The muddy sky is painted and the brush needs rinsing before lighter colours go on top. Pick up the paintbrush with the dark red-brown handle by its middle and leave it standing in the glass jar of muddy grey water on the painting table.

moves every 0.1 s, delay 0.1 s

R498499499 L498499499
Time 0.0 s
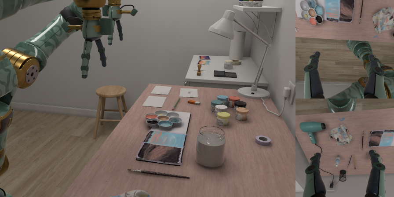C521 R472534384500600500523500597083t500451596i500549597e436503334 L476529452500600500477500403083t500550596i500451597e433516488

hold
hold
hold
R499500499
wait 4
L500501498t500499500i500501500
L505510493t500491499i500511497e508504498
L510521487501500501500t500488496i500512496e516509496
L516532481501499503500t500489494i500512493e520509493
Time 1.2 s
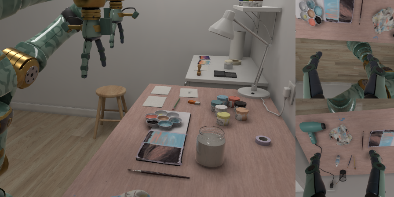C521 R472534384500600500523500597083t500451596i500549597e436503334 L478532451500600500477500403076t500544596i500458596e434516488

L520539477500499504500t500491492i500512490
L521542476500500503500t500487491i500511491
L520543476501500503500i500510494
L520544476501500504500t500492496i500510497
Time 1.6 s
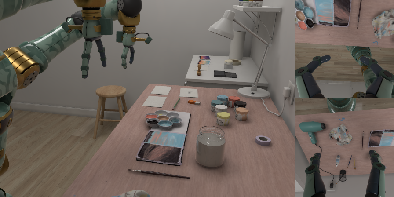C521 R472534384500600500523500597083t500451596i500549597e436503334 L487549441494600501477500403045t500529587i500473586e443519484

L520544476501499504500t500490499i500511500
L519544477501499504500t500487498i500504499e526505476
L519545478501499504500t500483494i500511494e527512475
L519545478501500504500t500501500i500503500e527518474
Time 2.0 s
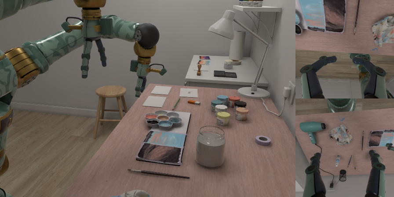C521 R472534384500600500523500597083t500450596i500549597e435503334 L496568431487599503478500402022t500515584i500482584e453521475

L518546479501500504500t500505502
L517546480501499505500t500506502i500502501
L516547481501499505500t500493496i500515492
L515548482501499505500t500499500i500499500
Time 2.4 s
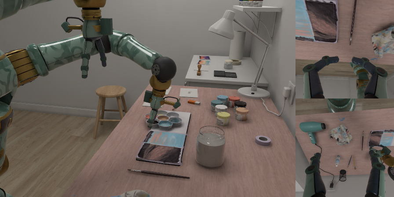C521 R472534384500600500523500597083t500450596i500549597e435503334 L504589423480598505479500402018t500516584i500487584e465530463

L513549484501499506500i500495502
L511550486501500507500
L509550489501500507500
L505540493501499505500i500498501
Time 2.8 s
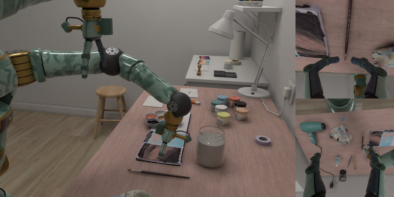C521 R472534384500600500523500597083t500450596i500549597e435503334 L509611416470595506480500402018t500515584i500486584e472544448

L501527497501499502500
L499513499
L498504500500500500500
hold
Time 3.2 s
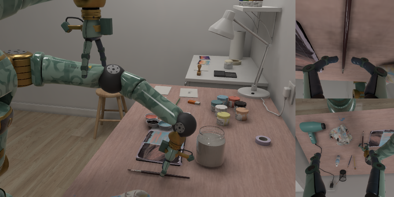C521 R472534384500600500523500597083t500450596i500549597e435503334 L511621415467594507481500402020t500516584i500485585e473556439

hold
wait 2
L498497500
L497496500
hold
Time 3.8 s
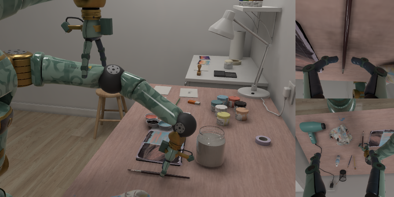C521 R472534384500600500523500597083t500450596i500549597e435503334 L511621415467594506481500402020t500516584i500485585e473555439

hold
hold
L498500500
L498503500
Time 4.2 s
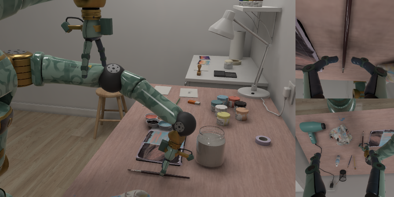C521 R472534384500600500523500597083t500450596i500549597e435503334 L510621415467594506481500402020t500516584i500485585e473555440

L498504500
L498504500
L498504500
L498505500
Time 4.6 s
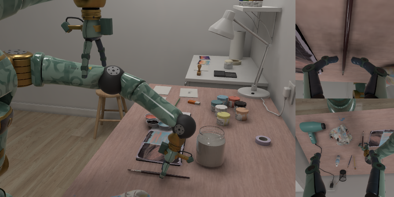C521 R472534384500600500523500597083t500450596i500549597e435503334 L510623415467594506481500402020t500516584i500485585e473556439

L498505500
L498505500
L498504499
L498498500
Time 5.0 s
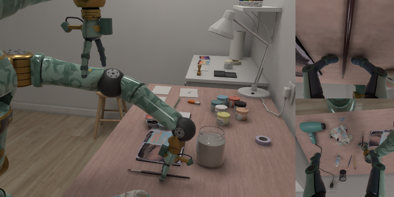C521 R472534384500600500523500597083t500450596i500549597e435503334 L510625415467594506481500402020t500515583i500485584e472558438

hold
Li500500501
hold
hold
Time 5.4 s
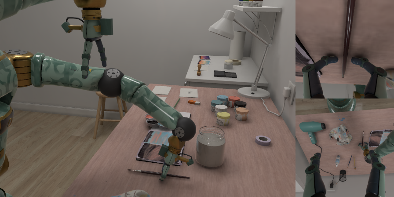C521 R472534384500600500523500597083t500450596i500549597e435503334 L510625415467594507481500402020t500516584i500485584e472558438

hold
Lt500495500i500505500
hold
Li500505500
Lt500497500i500505500
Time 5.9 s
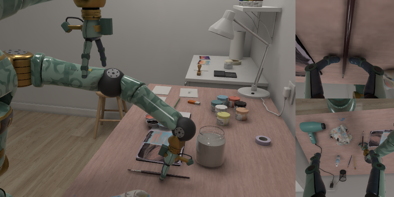C521 R472534384500600500523500597083t500450596i500549597e435503334 L510625415467594506481500402012t500511584i500488585e472558438

Li500505500
Lt500497500i500505500
Lt500497500i500505500
Lt500499499i500503498
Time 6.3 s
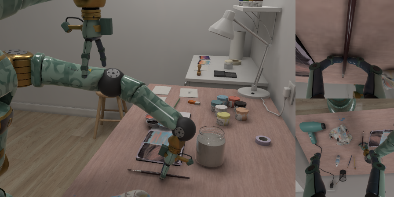C521 R472534384500600500523500597083t500450596i500549597e435503334 L510625415467594506481500402005t500509584i500493585e472558438

Lt500493494i500513490
Lt500487489i500519481
L498498500t500485487i500521478
L499494500t500487490i500520482
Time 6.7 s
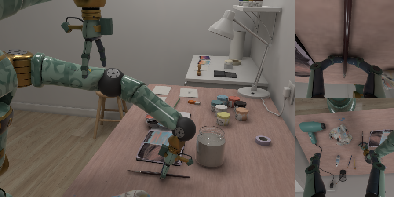C521 R472534384500600500523500597083t500450596i500549597e435503334 L510625415467594506481500402004t500508584i500493584e472558438

L501488501500500498500t500491494i500516489
L503479502499500495500t500493495i500513491
L506469504498500491500
L511458506497500487500
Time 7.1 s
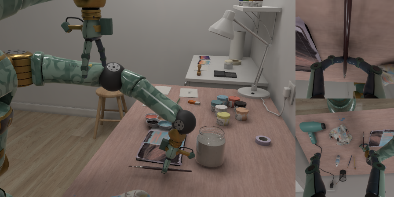C521 R472534384500600500523500597083t500450596i500549597e435503334 L512618416471596506481500402004t500508584i500494585e473554441

L515452507497500484500
L517450508497500482500e494469521
L519451508496501482500e494471517
L520454509496501482500
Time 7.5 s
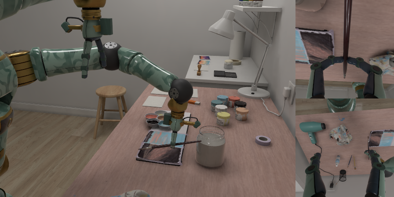C521 R472534384500600500523500597083t500450596i500549597e435503334 L520599419495600501480500402004t500509584i500494585e471541452

L521457509496500481500
L522461510496500481500
L522464510496501482500
L522467509496501482500
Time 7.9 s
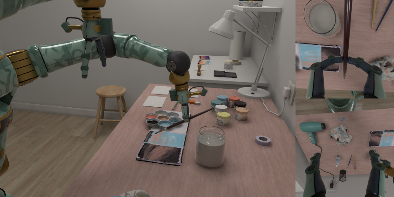C521 R472534384500600500523500597083t500450596i500549597e435503334 L531579424525596493479499402004t500509584i500494585e467531460

L521471509496500481500
L521475509497500481500e495494506
L521479509497500481500
L520483508496500481500
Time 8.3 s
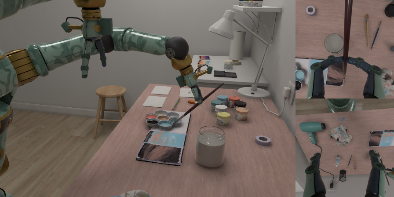C521 R472534384500600500523500597083t500450596i500549597e435503334 L542568428551585489478500402004t500508584i500494585e464529464

L518487508496501482500
L517492508496501482500
L516496507496500481500
L514501506496500481500
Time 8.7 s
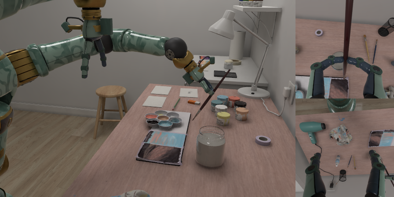C521 R472534384500600500523500597083t500450596i500549597e435503334 L550565431569570484477500403003t500508584i500494585e463531467

L511505505497500483500
L506506503497500486500
L503505501498500491500
L500502500499500496500
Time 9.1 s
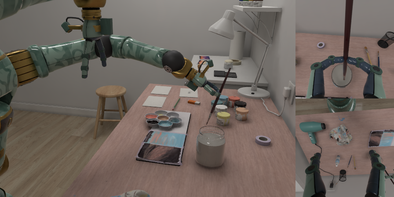C521 R472534384500600500523500597083t500450596i500549597e435503334 L554567433583552481477500403003t500508584i500494585e462535470

hold
L498499499
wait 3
L498500498
hold
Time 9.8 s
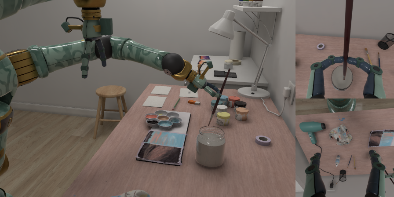C521 R472534384500600500523500597083t500451596i500549597e435503334 L555567433584550480477500403004t500509584i500494585e462536470

hold
hold
L497509500e501502498
L497520500e503506497
L498529500
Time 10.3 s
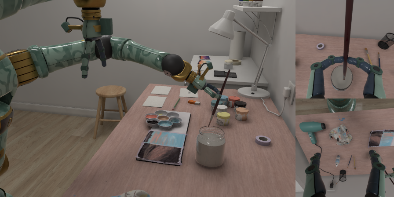C521 R472534384500600500523500597083t500450596i500549597e435503334 L555569433584550480477500403004t500509584i500494585e462536470

L498536501
L498539500
L498538500
L498532499t500492496i500513489e502528495
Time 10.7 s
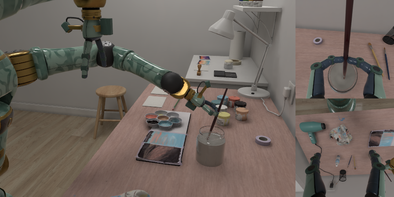C521 R472534384500600500523500597083t500450596i500549597e435503334 L555584433584550480477500403004t500509584i500494585e464544469

L498524499e502525495
L498515500e501517496
L498509500e502511496
hold
